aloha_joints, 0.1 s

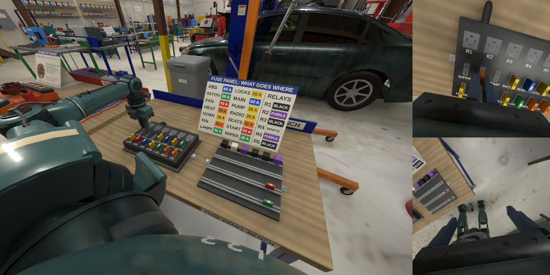R joints 153 34 -120 86 -42 105 -136, 393 -200 440, 0 0 -100, 0 -100 0, 110. L joints 120 103 -118 85 83 -92 2, 290 639 86, -1 1 -100, 32 -95 -1, 8. Torso joints 347. Base. Head 43 40. Camera 92 58 485, 56 52 -64, 68 -73 0
[2.098, 1.795, -2.051, 1.485, 1.447, -1.608, 0.040, 0.07, 2.672, 0.601, -2.092, 1.500, -0.730, 1.837, -2.368, 1.00, 0.347, 0.000, 0.000, 0.000, 0.751, 0.698]

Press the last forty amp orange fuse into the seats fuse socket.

[2.096, 1.794, -2.054, 1.483, 1.449, -1.601, 0.036, 0.00, 2.672, 0.601, -2.093, 1.499, -0.730, 1.837, -2.368, 1.00, 0.347, 0.000, 0.000, 0.000, 0.749, 0.697]
